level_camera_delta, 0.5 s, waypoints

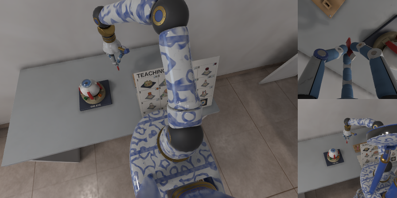R -180 597 527, 2 100 -3, -86 0 -50, 11, tips 0 -8 146, 14 8 149, -15 8 149. Base. Head -15 64. Camera 761, 0 90 44, 100 0 0

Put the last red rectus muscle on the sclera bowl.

R388480477504408502497t500500500i498500499m501500499 B500500500 E500500
